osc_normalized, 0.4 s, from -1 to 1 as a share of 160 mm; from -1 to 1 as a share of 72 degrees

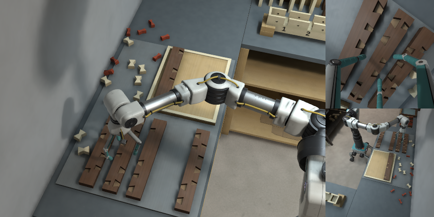R 766 -85 856, 0 0 -100, 100 0 0, 97, tips 0 -55 199, 47 27 200, -48 28 199. Base. Camera 392 773 2259, 15 -61 -78, -96 -27 2

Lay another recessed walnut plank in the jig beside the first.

[0.005, -0.020, -0.148, 0.000, 0.000, -0.004, -0.03, 0.000, 0.026, 0.000, -0.021, -0.010, 0.000, 0.027, -0.017, 0.000, 0.000, 0.000, 0.000]
